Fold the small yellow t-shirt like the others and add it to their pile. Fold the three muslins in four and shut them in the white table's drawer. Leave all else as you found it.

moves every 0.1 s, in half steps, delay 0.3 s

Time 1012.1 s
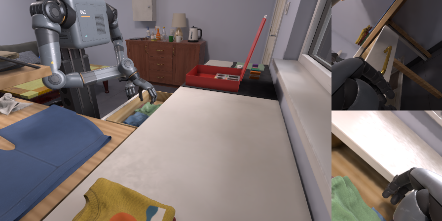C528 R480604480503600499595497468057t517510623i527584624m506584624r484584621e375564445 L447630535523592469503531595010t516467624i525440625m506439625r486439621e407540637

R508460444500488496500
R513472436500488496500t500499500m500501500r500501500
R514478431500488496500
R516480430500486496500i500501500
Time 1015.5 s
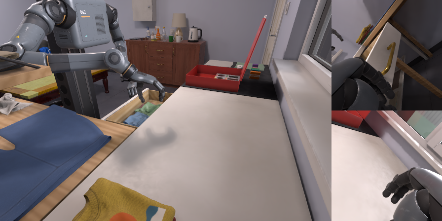C528 R490578426517599501598483507061t516508623i527585624m506586624r484586621e370535412 L451630533523592469503531595010t516467624i525440625m506439625r486441621e410542636

L539502488492492498500r500497501
L538500489491492496500
L539500491491490496500
L539500488492490498500r500497500
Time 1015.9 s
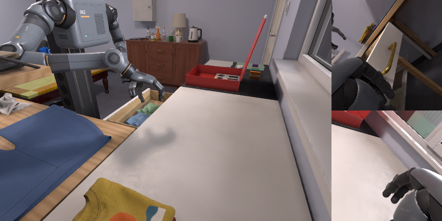C528 R490578426517599501598483507061t516508623i527585624m506586624r484586621e370535412 L455630531525591467501534594010t516467624i525440625m506439625r486441621e413544634

L541500487493492497500
L541498487492492495500r500496501
L540498490491490496500
L539498488492490498500
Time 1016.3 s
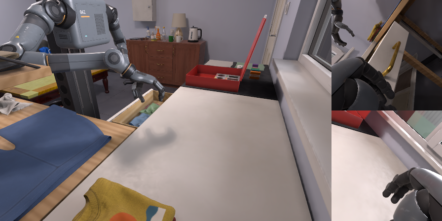C528 R490578426517599501598483507061t516508623i527585624m506586624r484586621e370535412 L461631528529588463497540592010t516467624i525440625m506439625r486441620e415546632

L539498488492492498500
L539500488491492496500r500496501
L541500487491492496500
L539498488492492498500r500495501
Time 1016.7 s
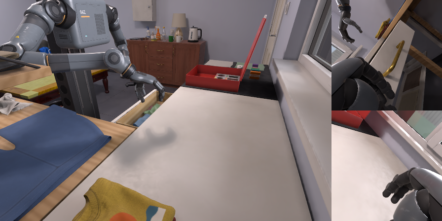C528 R490578426517599501598483507061t516508623i527585624m506586624r484586621e370535412 L467631526533585460493545589010t516467624i525440625m506439625r486440621e418548630

L540498490492490498500
L538500489492492498500
L529498494495494496500
hold
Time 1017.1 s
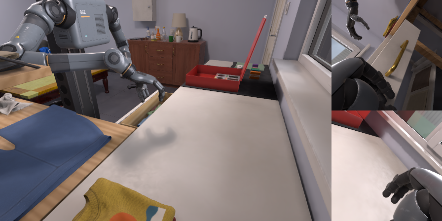C528 R490578426517599501598483507061t516508623i527585624m506586624r484586621e370535412 L473631523537582456490550586010t516467624i525440625m506439625r486440621e420551627

hold
Lr500496502
L512498497498498501500
L522498494e517502497
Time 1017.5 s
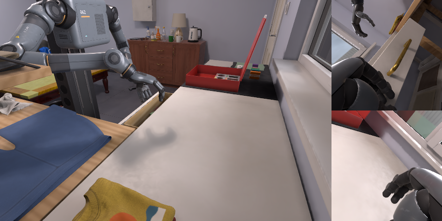C528 R490578426517599501598483507061t516508623i527585624m506586624r484586621e370535412 L477631522540580455488553584010t516467624i525440625m506439625r486439621e421552626

L532498490497496499500e521504492
L536498490495494499500e516508488
L538498489495494499500e514510485
L538498489495494499500r500496501
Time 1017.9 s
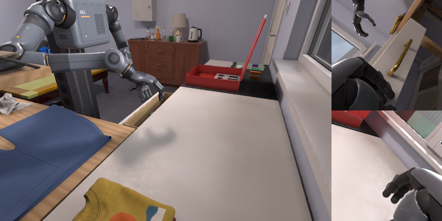C528 R490578426517599501598483507061t516508623i527585624m506586624r484586621e370535412 L478631521540580455488554583011t516467624i525440625m506439625r486440621e423552625

L538498489495494499500
L537498492495494499500
L539498491493492497500r500495500
L539498491
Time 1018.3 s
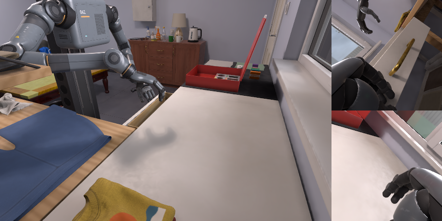C528 R490578426517599501598483507061t516508623i527585624m506586624r484586621e370535412 L484631518543577453485557581011t516467624i525440625m506439625r486440621e425554622

L538498489496494498500
L538498489495494499500
L538498489495494499500
L539498491495494499500r500494502
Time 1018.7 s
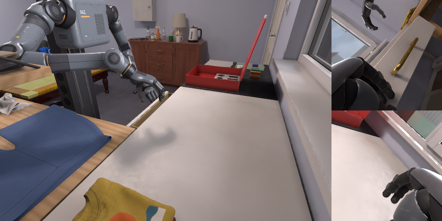C528 R490578426517599501598483507061t516508623i527585624m506586624r484586621e370535412 L489631516546575452483560578011t516467624i525440625m506439625r486441620e427556619

L539498491495492499500
L536496490495492499500
L536496490495494499500
L539498491496494498500r499494502
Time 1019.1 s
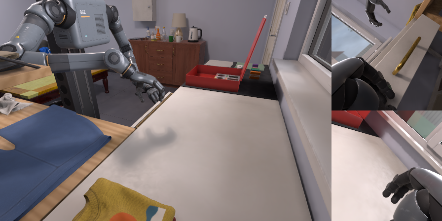C528 R490578426517599501598483507061t516508623i527585624m506586624r484586621e370535412 L495631514549572451481563575011t516467624i525440625m506439625r486440620e429558615

L537498492496494498500r499493503
L526498493
hold
L512498500r499492503
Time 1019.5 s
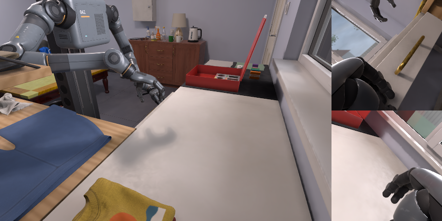C528 R490578426517599501598483507061t516508623i527585624m506586624r484586621e370535412 L501631511552570451479566572011t516467624i525440625m506439625r486441620e431560611

hold
hold
L513498499
L518498499
L521498497r499491502
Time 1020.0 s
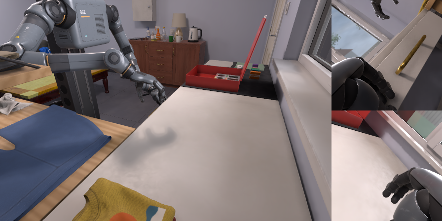C528 R490578426517599501598483507061t516508623i527585624m506586624r484586621e370535412 L502631511553569451479567571011t516467624i525440625m506439625r486441621e432560611

L521498497
L520498498
L520498498
L519498496
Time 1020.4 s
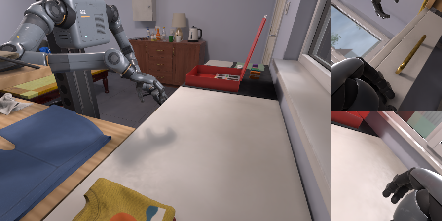C528 R490578426517599501598483507061t516508623i527585624m506586624r484586621e370535412 L504631510553569451479567571011t516467624i525440625m506439625r486440621e433560610

L519498496
L520498498
L521498497r499491503
L520498495
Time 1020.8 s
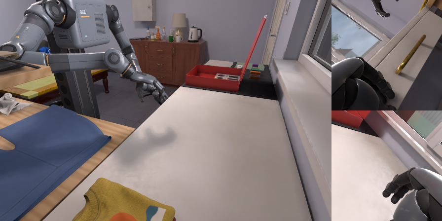C528 R490578426517599501598483507061t516508623i527585624m506586624r484586621e370535412 L505631509553569451479567571011t516467624i525440625m506439625r486440621e434561609

L519498496
L519498496
L519498496
L519498496499500498500
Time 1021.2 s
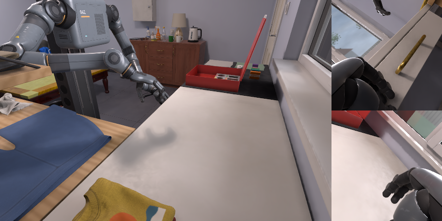C528 R490578426517599501598483507061t516508623i527585624m506586624r484586621e370535412 L507631509553569451479567571011t516467624i525440625m506439625r486439621e435561608

L519498496
L520496495
L520496495
L519498496
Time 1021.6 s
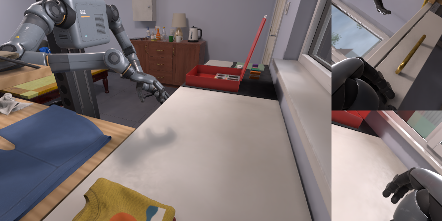C528 R490578426517599501598483507061t516508623i527585624m506586624r484586621e370535412 L509631508554569451479567571011t516467624i525440625m506439625r486439621e437561606

L519498496
L520498498
L523498496
L526498496
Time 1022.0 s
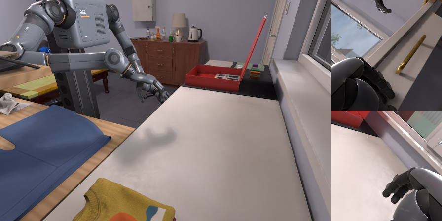C528 R490578426517599501598483507061t516508623i527585624m506586624r484586621e370535412 L510631507554568451479567571011t516467624i525440625m506439625r486440621e438561605

L503502501r499488504
L503504501r499487504
Lr499489503
hold
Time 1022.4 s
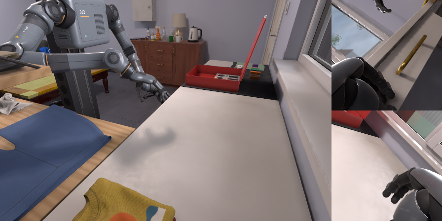C528 R490578426517599501598483507061t516508623i527585624m506586624r484586621e370535412 L510631507554568451479567571011t516467624i525440625m506439625r486440621e438561605

hold
hold
Ri500501500 L490496506i500499500r499490502
Rt500498500i500502500m500502500r500502500 L474494518501502502500t501502500i500498500m500498500r499488502
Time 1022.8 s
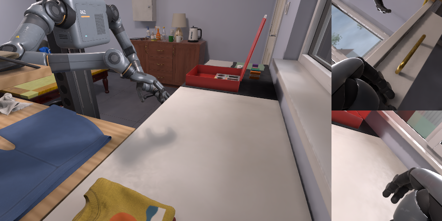C528 R490578426517599501598483507061t516508623i527585624m506586624r484586621e370535412 L510631507554568451479567571011t516467624i525440625m506439625r486439621e437561605

Rt500497500i500503500m500503500r500503500 L463494524i500497500r500495500
Ri500502500m500502500r500502500 L463492524501502502500i500498500r500505498
Rt501497500i500503500m500503500r500503500 L474492518501502502500t500504500i500496500m500496500r500505498
Rr500502500 L487490513503504501500t500502500i500498500m500498500r500505498
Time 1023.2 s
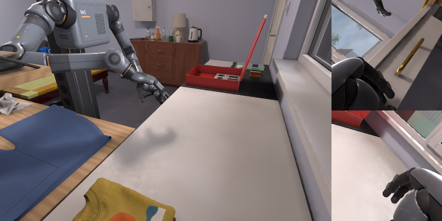C528 R491578425517599501598483507064t516506623i527587624m506588624r484588621e370535412 L505630510553569451479567571013t517468624i525438625m506438625r485428623e433560610

Rt500497500i500503500m500503500r500503500 L492490510504504502500t500506500i501494500m500494500r500498499
Rt500498500 L492490510t500502500i500498500m500499500r500500499
Rt500497500i500502500m500502500r500502500 L492488510501502502500t500507500i501494500m500494500r499494500
Rm500502500 L492488510502504503500t500502500i500499500m500499500r500499500
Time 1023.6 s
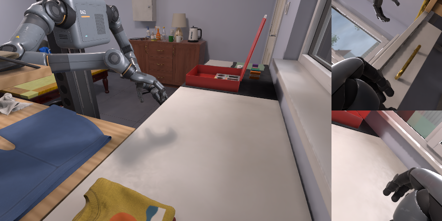C528 R491578426517599501598483507070t517504623i528590624m506590624r484590621e370535412 L501628514551571451480565573020t517471624i525434625m506434625r486434621e430558614

Rt500497500i500502500m500502500r500502500 L492488510504504502500t500507500i501494500m500493500r499494500
Rm500502500r500502500 L492490510504502502500t500501500i500499500m500499500r500499500
Rt500498500i500503500m500503500r500503500 L493490509502502503500t500506500i501494500m500494500r499494500
Rt500498500 L493488509501504502500t500501500i500499500m500499500r500499500
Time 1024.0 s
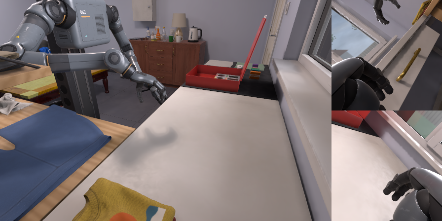C528 R491578426517599501598483507075t517501624i528592624m506593624r483593621e370535412 L499626516549572451480563575030t517477624i526430625m506430625r485430621e429557618

Rt500498500i500503500m500502500r500503500 L493488511503504501500t500506500i501494500m500494500r499494500
Rt500498500m500502500 L492488510504502502500t500501500i500499500m500499500r500499500
Rt500498500i500502500m500502500r500502500 L492490510502502503500t500506500i501494500m500494500r499494500
Rt500498500i500502500m500502500r500502500 L492488510501502502500t500501500i500499500m500499500r500499500
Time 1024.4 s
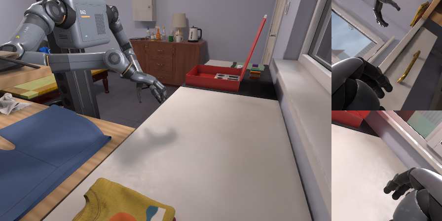C528 R491578426517599501598483507081t517498623i528595624m506596624r483596621e370535412 L498623518547574452481562576039t517481624i526425625m506425625r485425621e428554621

Rt500498500i500502500m500502500r500502500 L492488510504504502500t500507500i501494500m500494500r499494500
Rt500498500i500502500m500502500r500502500 L492488510t500502500i500499500m500499500r500499500
Rt500498500i500502500m500503500r500502500 L493488509501502502500t500507500i501494500m500494500r499494500
L493490509502502503500t500501500i500499500m500499500r500499500
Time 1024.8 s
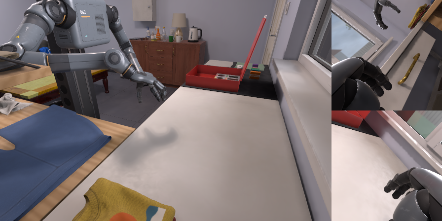C528 R491578426517599501598483507086t516495623i528598624m506598624r483598621e370535412 L496621520544576453481559578047t517485624i526421625m506421625r485421621e427552624

Rt501498500i500502500m500502500r500502500 L492488510504504502500t500506500i501494500m500494500r499494500
Rm500502500r500502500 L492490510504504502500t500502500i500498500m500498500r500498500
Rt500498499i500502500m500502500r500503500 L493488509t500507500i501493500m500493500r499493500
Rt500499500m500502500 L492488510502502503500t500503500i500497500m500497500r500497500
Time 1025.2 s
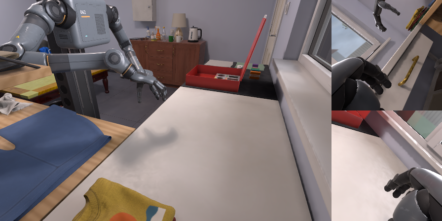C528 R491578426517599501598483507091t516493623i529601624m506601624r483600621e370535412 L494619522542578453482557580057t517490624i527417625m506417625r484417621e426550627

Rt500498499i500502500m500502500r500503500 L492488510504504502500t500508500i501493500m500493500r499493500
Rt500499500i500501500m500501500r500501500 L492490510t500504500i500497500m500497500r500497500
Rt500497499i500502499m500503500r500502500 L493490509501502502500t500508500i501492500m500492500r499492500
Rt500499500i500499500m500501500r500500499 L492490510502502503500t500504499i500496499m500496499r500496500
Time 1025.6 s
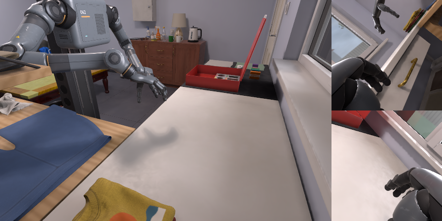C528 R491578426517599501598483507096t517491623i529603624m506603624r482603622e370535412 L492616524539580454483555581069t517496624i527411625m506411625r484410621e425547630

Rt500498499i500502499m500503500r500503500 L492488510504504502500t500508499i501492499m500491499r499492500
L492490510504504502500t501511498i501493499m500488499r499490500
Rr500502500 L496492505i501494500m500490500r499493500
Li500496500r499494500
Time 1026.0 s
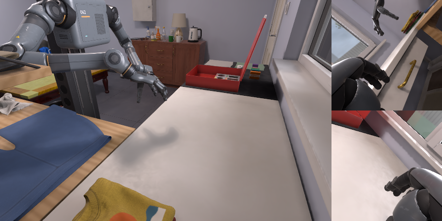C528 R491578426517599501598483507096t517488622i528600625m506605625r482605621e370535412 L490614527537581455483554583084t516503624i528403625m506403625r483403621e425545632

Li500496499
hold
hold
hold
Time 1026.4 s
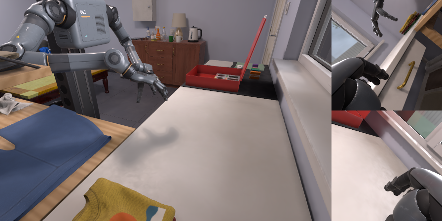C528 R491578426517599501598483507096t517487622i529602625m506607625r482607621e370535412 L490613527536582455484553583096t517513622i529395624m506393625r482393621e425544633

hold
hold
hold
hold
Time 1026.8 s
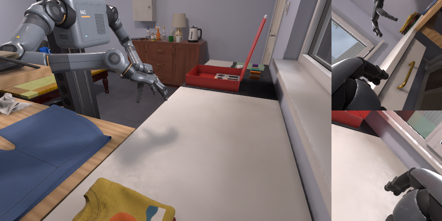C528 R491578426517599501598483507096t517487622i529602625m506607625r482607621e370535412 L490613527536582455484553583096t517513622i529396624m506393625r482393621e425544633

hold
hold
hold
hold
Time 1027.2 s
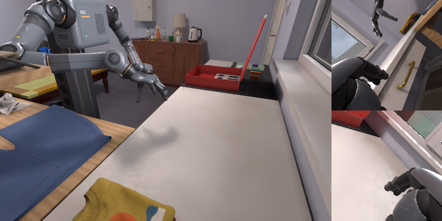C528 R491578426517599501598483507096t517487622i529602625m506607625r482607621e370535412 L490613527536582455484553583096t517513622i529396624m506393625r482393621e425544633

done
